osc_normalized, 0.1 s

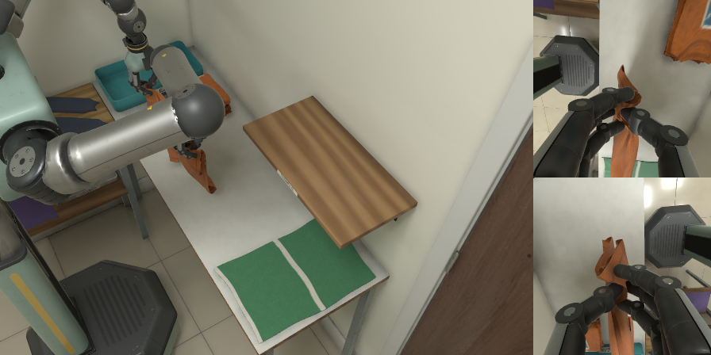R 432 -110 1060, 1 0 -100, -100 0 -1, 0, tips 0 -8 144, 23 0 144, 0 10 148, -23 -2 145. L 432 187 1058, 0 -1 -100, 100 2 0, 2, tips 0 7 144, 23 4 144, 0 -13 147, -23 -2 145. Base. Camera 105 -1028 2130, 33 53 -78, 85 -52 1

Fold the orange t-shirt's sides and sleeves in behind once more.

[-0.002, 0.000, 0.003, 0.000, 0.000, 0.000, 1.00, 0.000, 0.000, 0.000, 0.000, 0.000, 0.000, 0.000, 0.000, 0.000, 0.000, 0.000, 0.000, 0.000, 0.001, 0.003, 0.000, 0.000, 0.000, 1.00, 0.000, 0.000, 0.000, 0.000, 0.000, 0.000, 0.000, 0.000, 0.000, 0.000, 0.000, 0.000, 0.000, 0.000, 0.000]
